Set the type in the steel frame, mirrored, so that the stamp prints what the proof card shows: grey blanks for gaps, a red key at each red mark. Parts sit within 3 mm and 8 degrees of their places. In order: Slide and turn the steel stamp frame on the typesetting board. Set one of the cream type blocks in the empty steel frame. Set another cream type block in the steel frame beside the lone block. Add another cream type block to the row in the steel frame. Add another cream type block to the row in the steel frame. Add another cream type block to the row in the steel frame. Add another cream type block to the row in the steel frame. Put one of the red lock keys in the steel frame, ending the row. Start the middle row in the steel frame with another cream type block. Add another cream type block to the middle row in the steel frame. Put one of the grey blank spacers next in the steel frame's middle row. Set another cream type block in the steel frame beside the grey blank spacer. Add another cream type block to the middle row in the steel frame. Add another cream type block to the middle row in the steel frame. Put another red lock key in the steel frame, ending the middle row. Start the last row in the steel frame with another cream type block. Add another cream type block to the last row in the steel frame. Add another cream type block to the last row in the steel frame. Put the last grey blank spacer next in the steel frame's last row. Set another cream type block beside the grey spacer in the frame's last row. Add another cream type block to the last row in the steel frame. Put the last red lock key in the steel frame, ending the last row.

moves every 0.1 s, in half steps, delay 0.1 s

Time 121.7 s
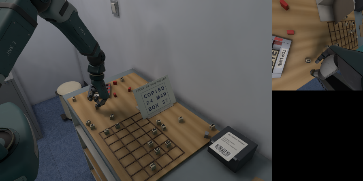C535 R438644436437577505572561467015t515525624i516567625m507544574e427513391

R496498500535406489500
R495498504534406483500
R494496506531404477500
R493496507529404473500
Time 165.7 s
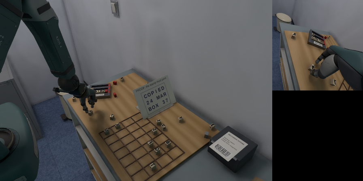C535 R434650430493600493541509591015t515526625i515568625m506544574e422509389

R500514500
R500506500
R501500498500500500500
hold
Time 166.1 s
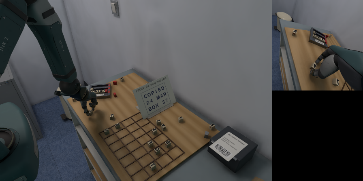C535 R434652430493600493541509591015t515526625i515568625m506544574e423511390

R500500500t500506500i500496500
hold
R500500500t500506500i500495500
Rt500506500i500495500
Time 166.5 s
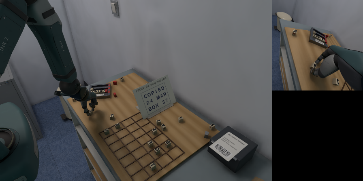C535 R434652430493600493541509591009t516531625i515565625m506544574e423511390

Rt500501500i500499500
Rt500502499i500498499m500500499
hold
Rm500500498
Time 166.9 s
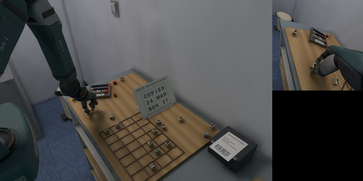C535 R434652430493600493541509591008t515531625i515564625m506544574e423510390

Ri500499500
hold
hold
R500500500499490494500
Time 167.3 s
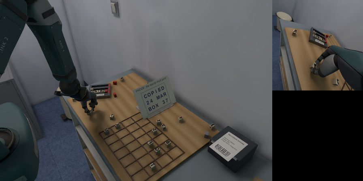C535 R434652430493600493541509591008t516532624i515564626m507544572e423510390

R500500500496476488500
R500502500493458477500
R501502498492446467500
R501502498495442464500
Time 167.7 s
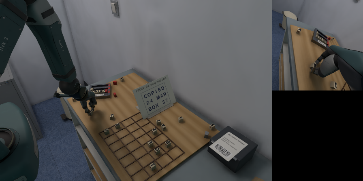C535 R434652429507599490522508597007t516532624i515564626m507544572e422511391

R501502498498446466500
R501502498499460471500
R501500498501472479500
R499498497501482487500
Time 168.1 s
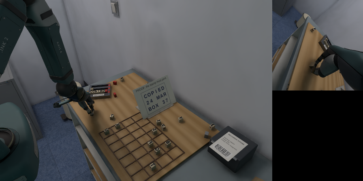C535 R436652429532594495490509599007t516532624i515564626m507544572e421512392

R500490500500490493500
R500470512
R503452530498502503500
R504452566495506508500
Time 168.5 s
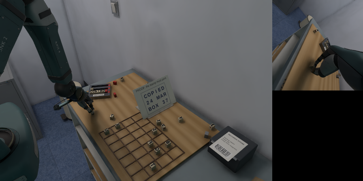C535 R436648431537593497484509598007t516532624i515564626m507544572e419507388

R502462603492508514500
R498478624490510515500
R495490629490510515500
R491498624492508514500
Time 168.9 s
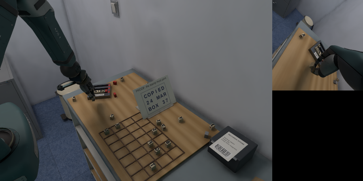C535 R436642452528596490488514598007t516532624i515564626m507544572e417509391

R487502612493506512500
R487504589496504507500
R489504566497502505500
R493506541
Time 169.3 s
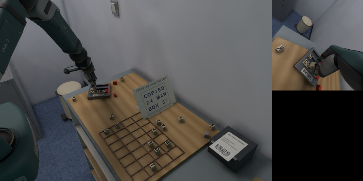C535 R433642473520596483491519598007t516532624i515564626m507544572e415519399

R497506524
R498504511
R501502503
hold
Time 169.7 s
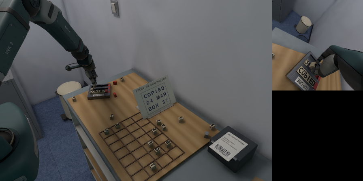C535 R433643477520597483491519598007t516532624i515564626m507544572e415521401

hold
R500500500
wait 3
R499508497
R500514496
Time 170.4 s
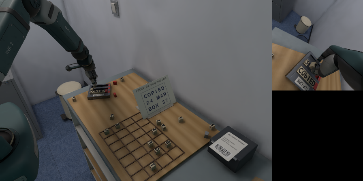C535 R433644477520597483491519598007t516532624i515564626m507544572e415521401

R498516496497500501500
R496512500494500501500
R494510501
R497508501
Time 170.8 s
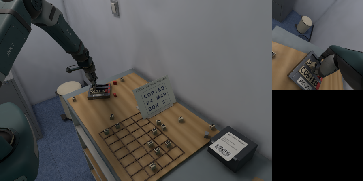C535 R432647477519596481491521597007t516532624i515564626m507544572e415524402

R499504502
R498502503503500499500
R497502501510500499500
R497504493517502496500
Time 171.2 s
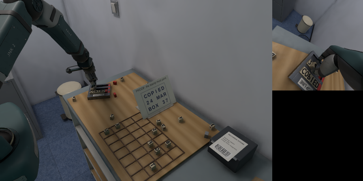C535 R432648477519596482491520598007t516532624i515564626m507544572e415524402

R497504489524502496500i500498499m500500499
R497504489524502496500
R499502494515502498500
R499500497506500499500t499502500
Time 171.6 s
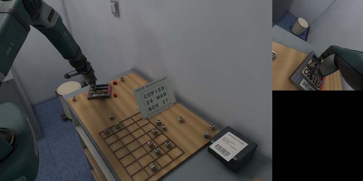C535 R431648476521598497493505600007t515532624i515564625m507544571e415522401

hold
hold
Rt500501500i500499500
Rt500500499
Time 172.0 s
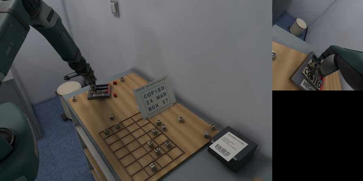C535 R431648476522598497493504600007t515532625i515565625m507544571e415522401

Rt500499500i500501500
Rt500496500i500503500
hold
hold
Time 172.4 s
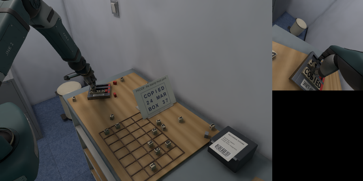C535 R431648476522598497493504600009t515532624i515567625m507544571e415522401

Rt500496501i500499500
Rt500495501
hold
Rt500494501
hold
Rt500493501
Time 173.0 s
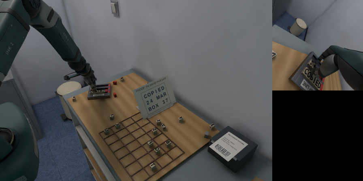C535 R431648476522598497493504600009t515531624i515566625m507544571e415522401

R501502498
Rt501491501i500501500
Rt500490501
hold
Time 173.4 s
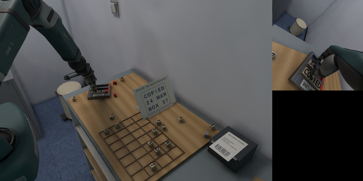C535 R431648477522598498493504600011t515530624i515567625m507544571e415522401

Rt500490501
Rt500489501
hold
Rt500489501
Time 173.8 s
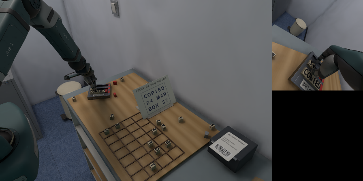C535 R431648477522598498493504600012t515529624i515567625m507544571e415522401

Rt500489502
Rt500488502
hold
hold
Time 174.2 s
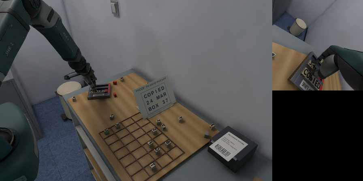C535 R432648477522598498493504600013t515528624i515567625m507544571e415522401

R503488495t500488502
R514474497
R547470504500502496500
R582472512500504493500t500501499i500501500m500500501
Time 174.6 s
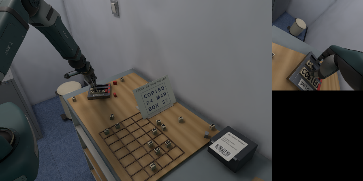C535 R434645476522597497493504600023t515518626i515567625m507544571e416520399

R609480514499504490500t500507499m500500502
R621486510499504487500
R627492504500502486500t500505499m500500502
R629498498499500483500
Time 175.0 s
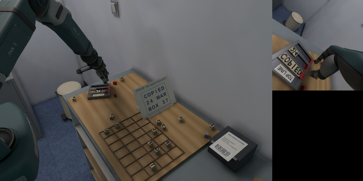C535 R459641479531595496496506600018t515523625i515568625m507544573e426522398

R627504492498500485500
R626508487498502485500
R617512483499504487500
R606514481499504490500
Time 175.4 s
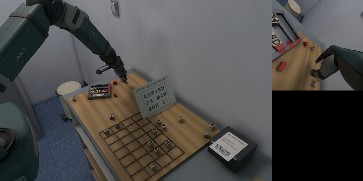C535 R485642477540591494498508600016t515525624i515568625m507544574e437529397

R582516483498504492500
R561514486499504494500
R538514493
R520512498
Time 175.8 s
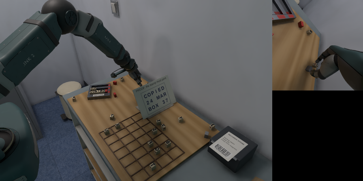C535 R498645474543590492501509600016t515525624i515568625m507544574e443534396

R509508501
R504504500
hold
hold
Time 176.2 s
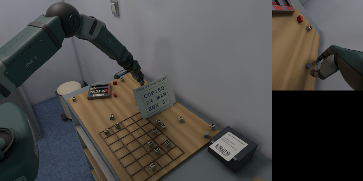C535 R500646475544589492501509600016t515525624i515568625m507544574e443536396

R500500500
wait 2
R500512500499498497500
R500524500500494496500
R500528500500496496500
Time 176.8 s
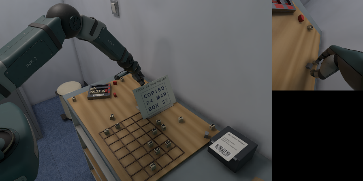C535 R500650475546589493499509600016t515525624i515568625m507544574e444537397

R500524500
R498516499
hold
R500500500
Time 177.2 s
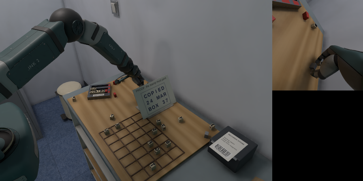C535 R500652475546588493499509600016t515525624i515568625m507544574e444540398

hold
Rt500504500i500495500
hold
Ri500495500
Rt499504500i500495500
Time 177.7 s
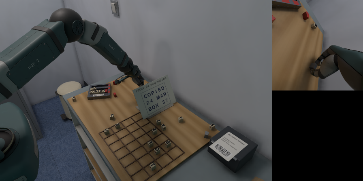C535 R500652475546588493499509600010t516529624i515564626m507544574e444540398

Rt499504500i500495500
hold
Rt500501499i500498499
Rt501501499m500500499
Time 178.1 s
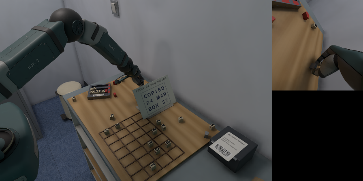C535 R500652475546588493499509600008t515530625i515562626m507544574e444540398

Rm500500498
hold
hold
R493484500500498500500
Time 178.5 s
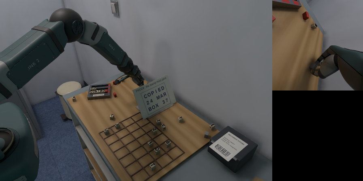C535 R500652475546588493499509600009t515529624i515562625m507544572e444540398

R483472501
R452474505500492500500
R425488507500488500500
R420500507500488500500
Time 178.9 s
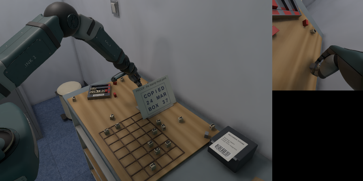C535 R491648476547588495494509599009t515529624i515562625m507544572e440534398

R437508503500490500500
R462518500
R483522501
R496518502501502503500
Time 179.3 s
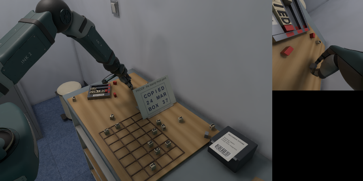C535 R482651476547588497490509599009t515529624i515562625m507544572e436533399

R502510501499506506500
R502502501498516515500
R501500503498528525500
R501498503502542534500
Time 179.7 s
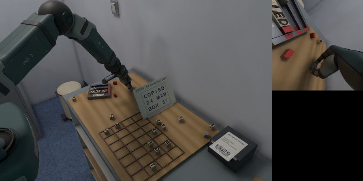C535 R482652476534594491503509600009t515529624i515562625m507544572e437535400

R501498503504550538500
R499500502506548532500
R499500502506538525500
R500498500504526517500
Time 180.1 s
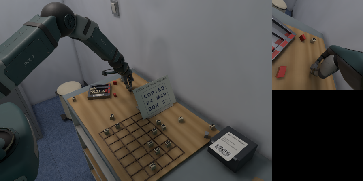C535 R481652477509599488532509594009t515529624i515562625m507544572e438536400

R498492499504516509500
R493474500502506504500
R482456503498496499500
R445452508494484499500
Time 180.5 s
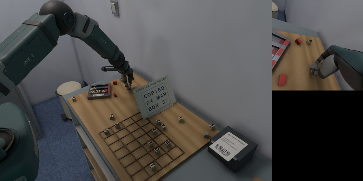C535 R479648477506599488535509593009t515529624i515562625m507544572e437532398

R408458511492474497500
R381474508490468496500
R372488505490466496500
R377498501490466496500
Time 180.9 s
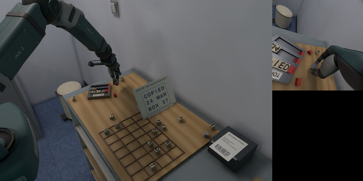C535 R457642478512598484515514598009t515529624i515562625m507544572e427524399

R388502498492470497500
R408506497494476499500
R429504496496482500500
R456506498498490499500
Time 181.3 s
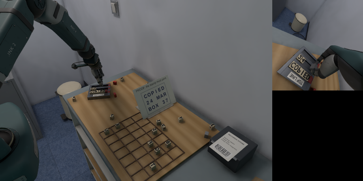C535 R438642477517597482497519598009t515529624i515562625m507544572e418521400

R478506501500496500500
R490506501499498502500
R497504501
hold
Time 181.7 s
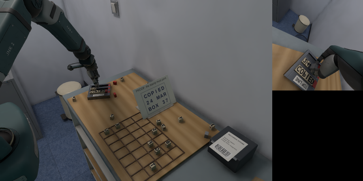C535 R435644477518597482495519598009t515529624i515562625m507544572e417522401

R502500501500500500500
hold
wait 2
R500506500496500502500
R497512501492500502500
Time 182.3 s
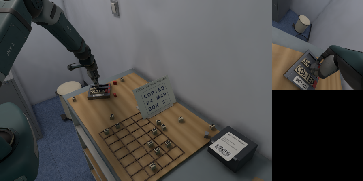C535 R435644477517597481495520598009t515529624i515562625m507544572e417522401

R494514501492500502500
R494514501494500501500
R494512501
R497508501
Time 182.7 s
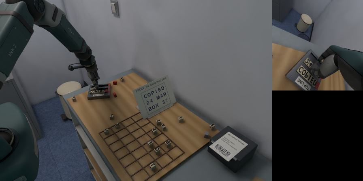C535 R434647478516596477495524597009t515529624i515562625m507544572e417525403

R498504503500500500500
R498502503502500501500
R498502499508500498500
R497504493517502496500
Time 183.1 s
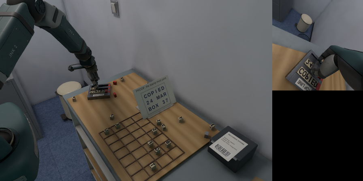C535 R434648478516596479495522597009t515529624i515562625m507544572e416525403

R496504491524502496500
R496504491525500494500
R498502492517500496500
hold
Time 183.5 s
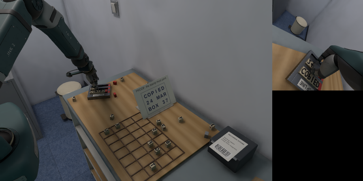C535 R434648477519598494496507600009t515529624i515562625m507544572e416523401

hold
R500500500
Rt500501500i500499500
hold
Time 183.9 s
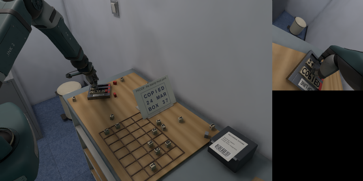C535 R434648477519598494496507600009t515529624i515562625m507544572e416523401

Rt500499500i500501500
Rt500497500i500503500
hold
Rt500497500
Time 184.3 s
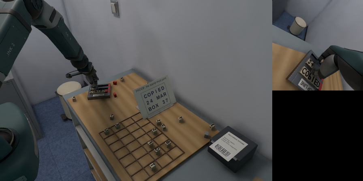C535 R434648477519598494496507600011t515528624i515564626m507544572e416523401

Rt500497500
Rt500496500
hold
Rt500496501
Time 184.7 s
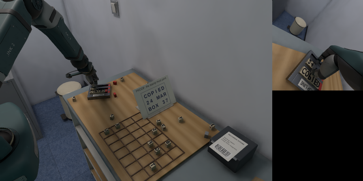C535 R434648477519598494496507600012t515527623i515565626m507544572e416523401

Rt500495501
hold
hold
R501486494t500494501
R506472483500504500500
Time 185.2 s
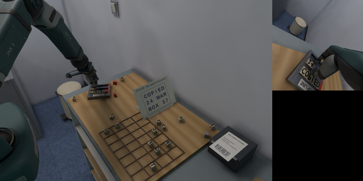C535 R434647476519598494496507600015t515525624i515565626m507544572e416522401

R520468453501510503500
R534474422502518504500t500502500i500502500m500500501
R548480400501524506500t500504500
R556482389501528506500i500502500m500500502
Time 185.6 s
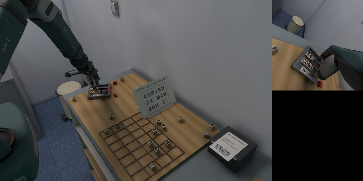C535 R440642463516598493507506600016t515524624i515566626m507544573e419513393

R561484385502532508500
R562486383504536509500
R565488385504540509500
R568490387504544509500
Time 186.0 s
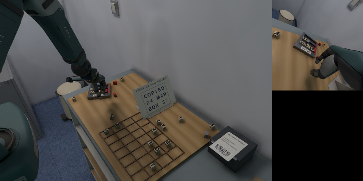C535 R451639439508599493532504595014t515526624i515567626m507544574e425504382

R575492389505548510500
R582496391505550510500
R595500401505552510500
R606504410508554510500
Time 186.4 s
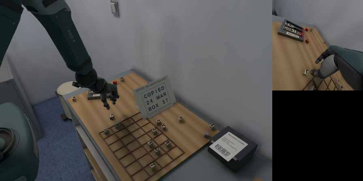C535 R466638418498600496563504578014t515526624i515567626m507544574e434501372

R616508424508554510500
R621512434509550508500
R628516446508546505500
R627518452507540504500
